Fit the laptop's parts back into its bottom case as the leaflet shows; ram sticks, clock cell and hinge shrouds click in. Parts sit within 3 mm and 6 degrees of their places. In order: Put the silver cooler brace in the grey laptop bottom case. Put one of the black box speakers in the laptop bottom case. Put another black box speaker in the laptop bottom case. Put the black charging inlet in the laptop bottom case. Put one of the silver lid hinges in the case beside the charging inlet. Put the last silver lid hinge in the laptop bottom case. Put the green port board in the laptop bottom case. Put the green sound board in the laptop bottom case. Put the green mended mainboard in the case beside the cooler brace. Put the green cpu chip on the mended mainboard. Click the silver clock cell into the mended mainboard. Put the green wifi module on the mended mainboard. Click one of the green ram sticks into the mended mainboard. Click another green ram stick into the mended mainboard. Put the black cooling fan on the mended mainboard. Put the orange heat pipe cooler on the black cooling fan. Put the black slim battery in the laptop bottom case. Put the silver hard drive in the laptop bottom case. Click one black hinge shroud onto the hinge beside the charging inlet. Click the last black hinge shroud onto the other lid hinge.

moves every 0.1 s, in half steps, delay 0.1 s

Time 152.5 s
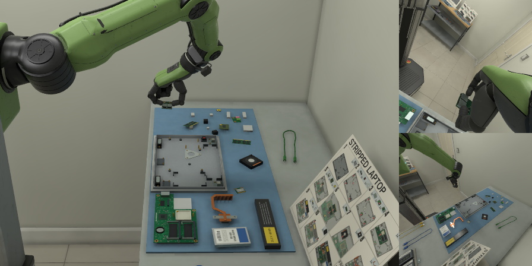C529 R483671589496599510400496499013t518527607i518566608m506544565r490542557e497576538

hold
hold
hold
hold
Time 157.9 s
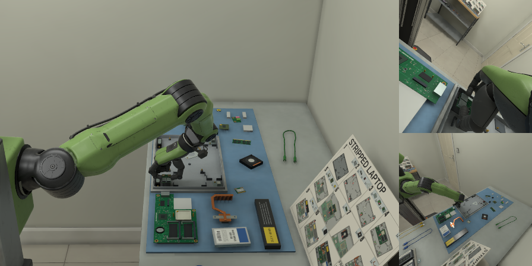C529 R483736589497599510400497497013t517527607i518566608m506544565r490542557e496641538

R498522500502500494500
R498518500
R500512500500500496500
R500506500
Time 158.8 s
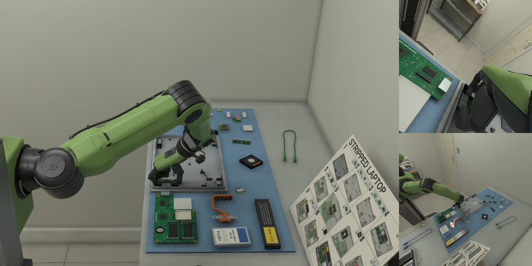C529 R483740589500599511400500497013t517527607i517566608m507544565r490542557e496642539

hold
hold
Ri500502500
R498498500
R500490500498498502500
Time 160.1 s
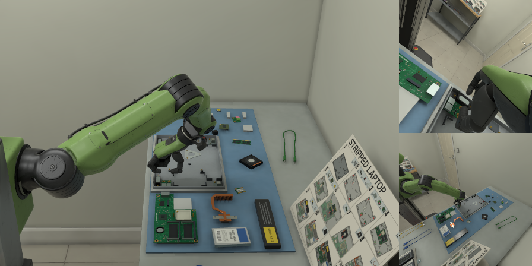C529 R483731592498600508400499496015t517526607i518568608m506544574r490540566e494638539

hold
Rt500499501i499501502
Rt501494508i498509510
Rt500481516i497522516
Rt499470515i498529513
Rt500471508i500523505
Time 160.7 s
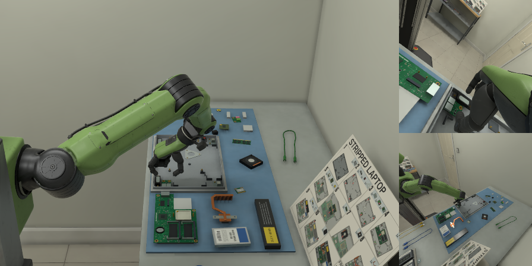C529 R483731592498600508400499496036t518513620i515585623m506544574r490540566e494638539

Rt499481500
Rt498492499i501506499
Rt498496499
hold
hold
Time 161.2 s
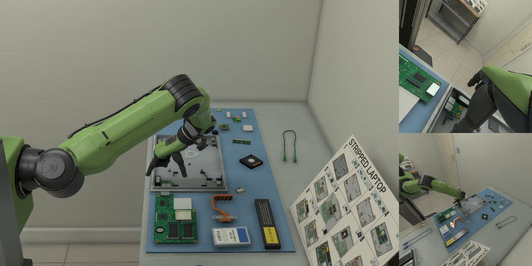C529 R483731592498600508400499496072t515488623i515605624m506544574r490540566e494638539

B500500503
B500500513
B500500527
R498500502 B500500542
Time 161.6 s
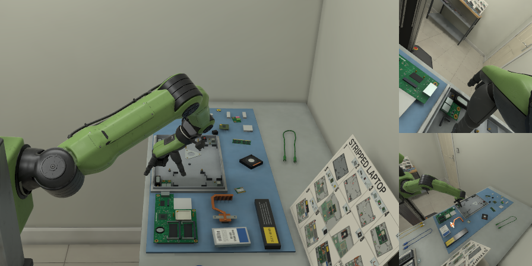C529 R479731595498600508400498493072t515487623i515605624m506544574r490540566e492638543

R496498502 B500500554
B500500563
R498500500500498500500 B500500570
R498500500 B500500575
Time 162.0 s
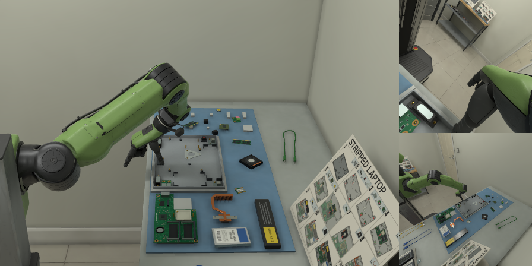C529 R457731610496600508403499475072t515487623i515605624m506544574r490540566e479638561

B500500577
B500500575
B500500572
B500500565
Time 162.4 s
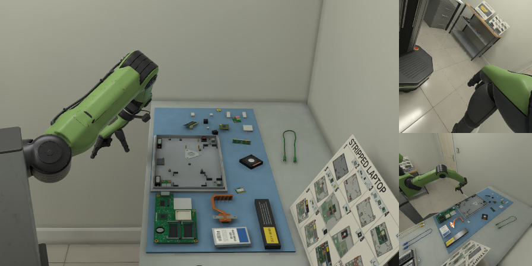C529 R430731622495600507410499456072t515487623i515605624m506544574r490540566e464638576

B500500555
B500500543
R502500500 B500500530
B500500515
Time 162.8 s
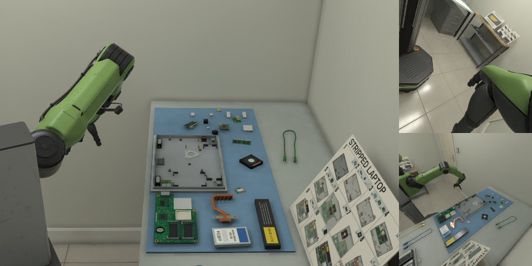C529 R407731628494600506418499443072t515487623i515605624m506544574r490540566e445638589

R504500500 B502500503
R502500500 B506500495
B513500490
B520500486
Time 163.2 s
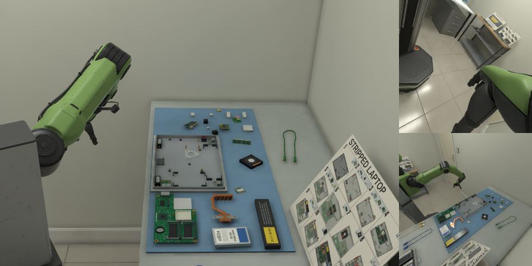C529 R407731630494600506418499443072t515487623i515605624m506544574r490540566e444638591

B526500482
B532499477
R502500500500502500500 B538499472
B544499470
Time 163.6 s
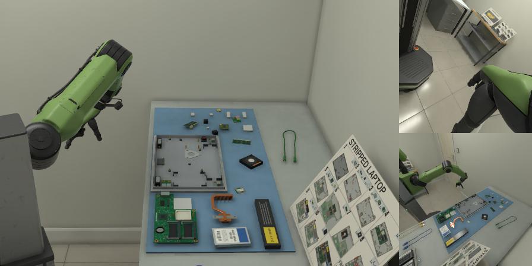C529 R410731639494600507414499449072t515487623i515605624m506544574r490540566e445638599

R500502502 B549499467
B553498463
B558498459
B563497457
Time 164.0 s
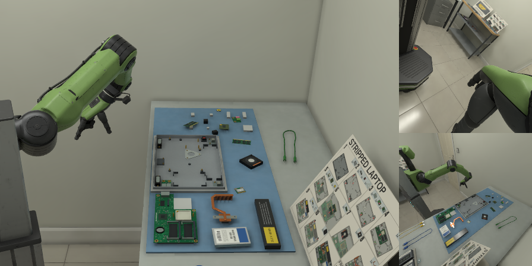C529 R416731655495600507409499459072t515487623i515605624m506544574r490540566e447638611

B566497455
B569497454
B571497452
B573496450
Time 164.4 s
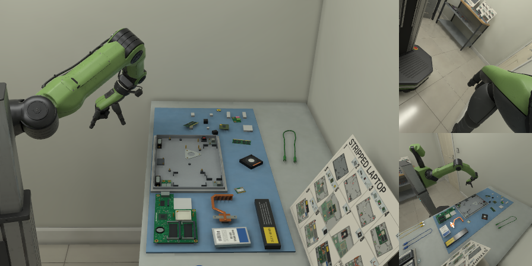C529 R427731675496600508404499471072t515487623i515605624m506544574r490540566e452638627

R502500500 B574496449
B575496450
B575496450
B575496449
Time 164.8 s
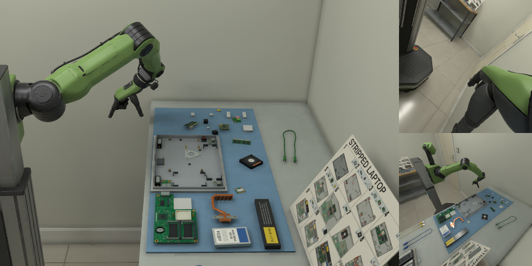C529 R443731694497600508401499487072t515487623i515605624m506544574r490540566e459638643

B574496450
B573496451
B570497453
B567497455
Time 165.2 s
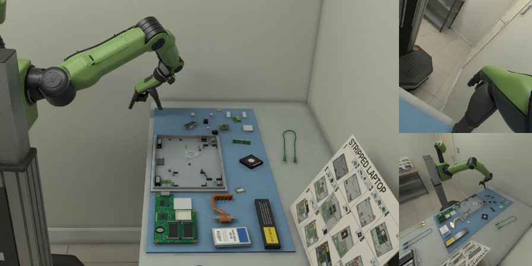C529 R458731709499600509400499500072t515487623i515605624m506544574r490540566e466638654

B564497457
B560497459
B556498462
B551498466
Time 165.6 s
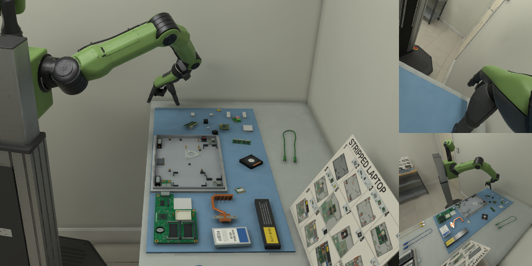C529 R476731723500600509401498514072t515487623i515605624m506544574r490540566e478638669

B547498468
B541498472
B536499477
R498498500 B530499482
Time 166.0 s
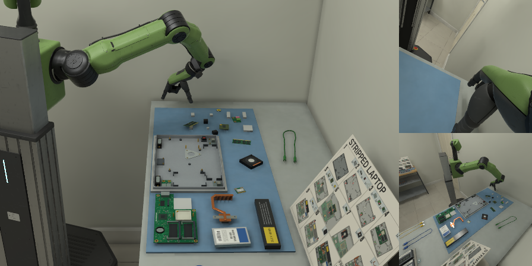C529 R487731729500600509402498522072t515487623i515605624m506544574r490540566e484638674

B523499485
B516499489
R498498498 B510499494
hold
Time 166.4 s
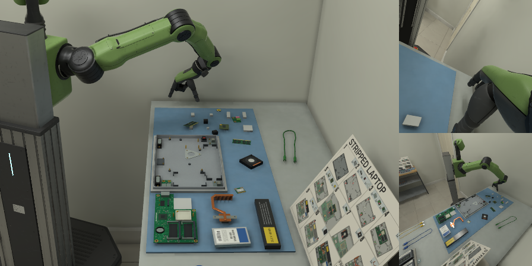C529 R493731733501600509403499526072t515487623i515605624m506544574r490540566e488638678

hold
hold
hold
hold
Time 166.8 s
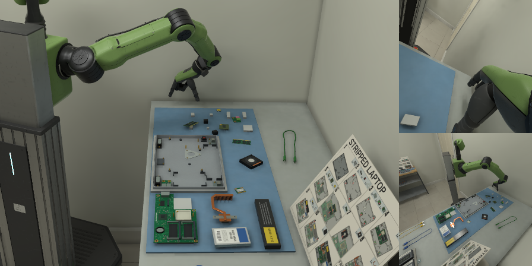C529 R493731733501600509403499526072t515487623i515605624m506544574r490540566e489638679

hold
hold
hold
hold
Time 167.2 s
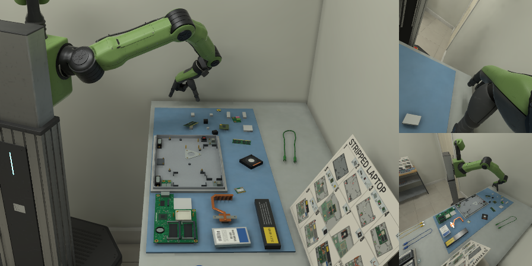C529 R493731733501600509403499526072t515487623i515605624m506544574r490540566e489638679

R504500500500502500500t500501500 B500500500
R520496495498512502500t500509502i500492502
R543492490496526504500t500513501i500489501
R569490483496542506500t500515501i500488501
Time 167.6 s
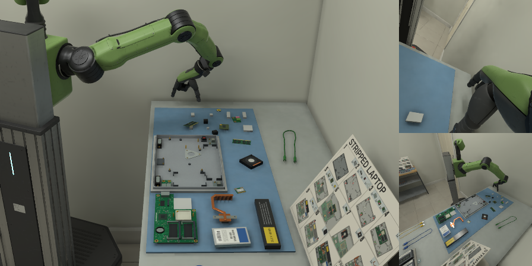C529 R498730732500600507406498535060t515495624i515598626m506544574r490540566e490640676

R589488476494554506500t500512500i500489500
R602486469494560506500t500512500i500488500
R606484465494562506500t500512500i500488500
R608486461494564504500t500512500i500489500
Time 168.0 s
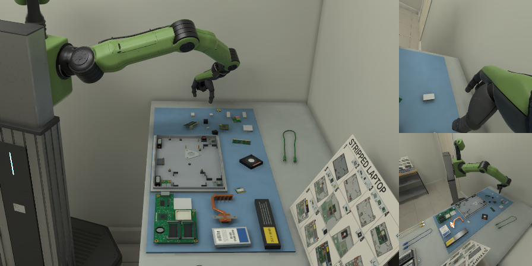C529 R518728726498600503429496570037t515511625i515583625m506544574r490540566e494646667

R608486457494564502500t500510500i500488500
R604486457494560502500t500509500i500488500
R594486459496556500500t500509500i500488500
R574488466496544498500t500510500i500495500
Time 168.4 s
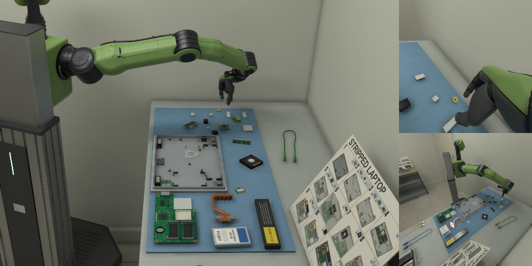C529 R540725717496600501466498594017t515523625i515568626m507544574r490540566e495652661

R553490475498532496500t500504500i500495500
R527494487498518496500t500504500
R508498496t500502499i500495499
Rt500507498i501492498m500500497r500500497
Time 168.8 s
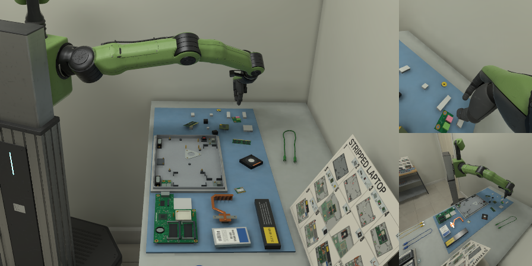C529 R547723713497600500481499598010t515529625i516563626m507544574r490540566e496652660

Rt500502500i499500500m499500500r499500500
Ri499502501m500500501r500500501
R500498500500500500500m500500502
R500504500e500506500
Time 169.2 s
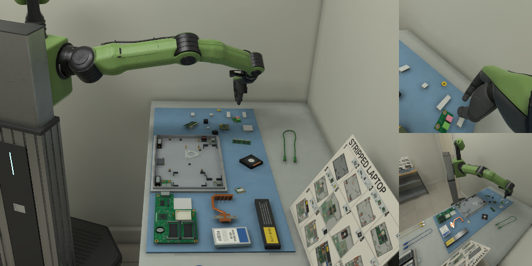C529 R547723713498600500481499598006t515532624i515562626m506544574r490540566e496652660

R500518500e500520500
R500532502e500534500
R500540502e500540500
R500534500e500536500
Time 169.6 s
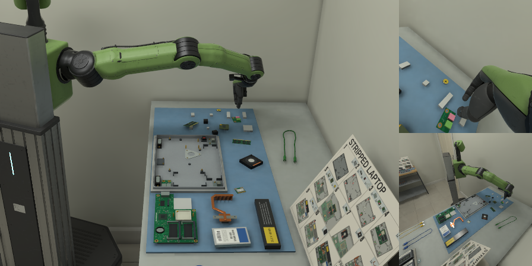C529 R547729713498600500481499598007t515531625i515562626m506544574r490540566e496658660

R500520500e500522500
hold
hold
R498500500
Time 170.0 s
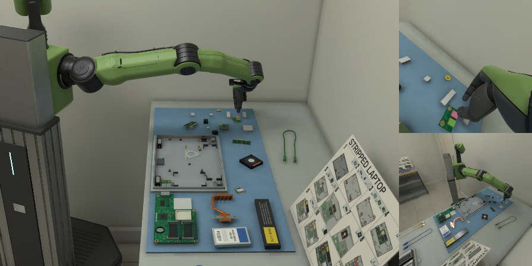C529 R547732713498600500481499598007t515531625i515562626m506544574r490540566e496661660

hold
hold
R500504494
R501510484500500502500
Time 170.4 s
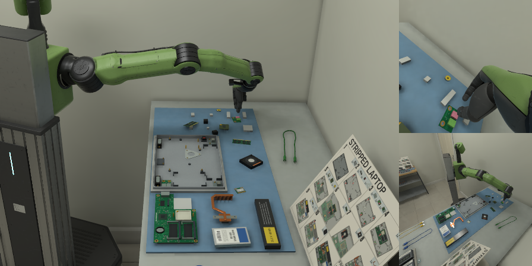C529 R547732713498600500481499598007t515531625i515562626m506544574r490540566e496661660

R501518476
R499522474500500502500
R499522482
R498520492500502498500
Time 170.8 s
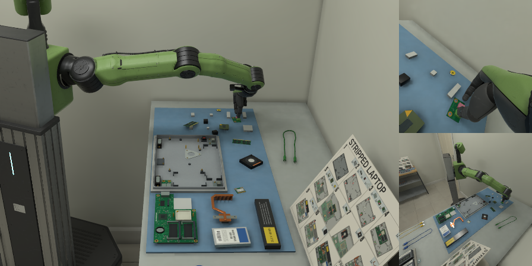C529 R547736708496600500481499598007t515531625i515562626m506544574r490540566e496664657

R500514500
R500506500
hold
Rt499499500
Rt499501500i500498500
Rt499502499i500497499
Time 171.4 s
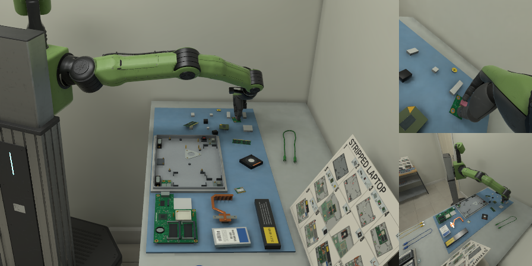C529 R547738708497600500481499598006t515532624i515562626m506544574r490540566e496664657

Rt500506499i501493498m500500498r500500498
Rt500508498i501492497m500500497r500500497
Rm500500497r500500497
R498500500i501494498m500500497r500500497
R498496500500500502500m500500497r500500497
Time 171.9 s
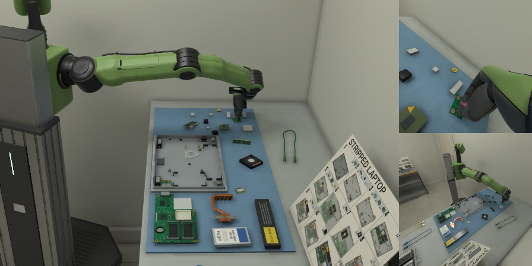C529 R548738708497600500481499598003t515533624i516560625m506544571r490540563e496664657

R500486500500498502500m500500497r500500497
R500474500500498504500
R500468500m500500497r500501498
R500466502500500504500
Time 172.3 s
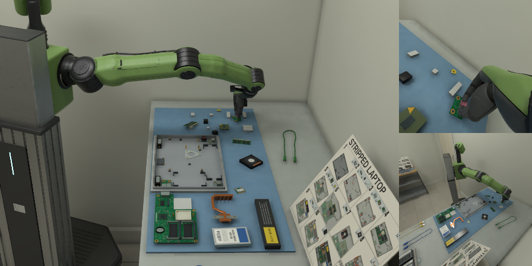C529 R548735708495600500481499598004t515533624i516559625m507544568r490540560e496663658

R500474502500500504500
R498486500m500501498r500501498
hold
hold
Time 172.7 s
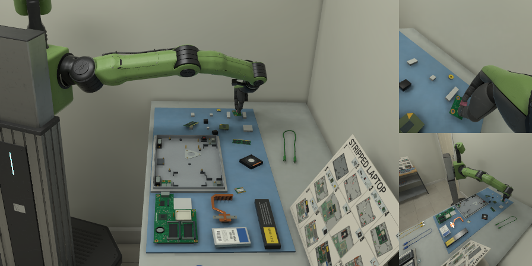C529 R547730708493600500480499598004t515533624i516559625m507544566r490541558e496662659

hold
B497500500
B490500501
B479500502
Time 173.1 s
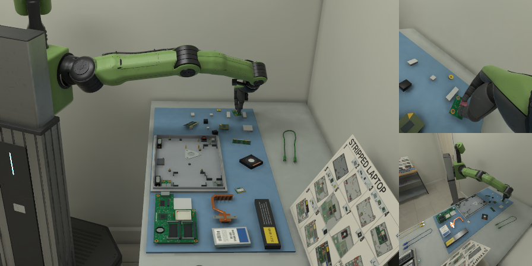C529 R547730708493600500480499598004t515533624i516559625m507545565r490542557e496662658

B469500502
B459500502
B451500504
B444500505
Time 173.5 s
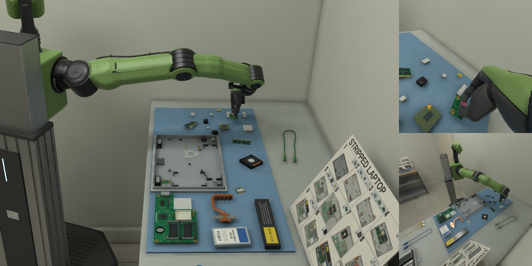C529 R543730699493600500479499598004t515533624i516559625m507545565r490542557e492662648

B438500506
B433500507
B431500508
B431499509
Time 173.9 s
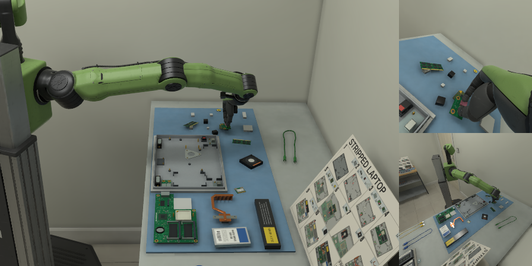C529 R534730677493600499478499597004t515533624i516559625m507545565r490542557e484662626

B431499509
B433500507
B437500505
B443500507
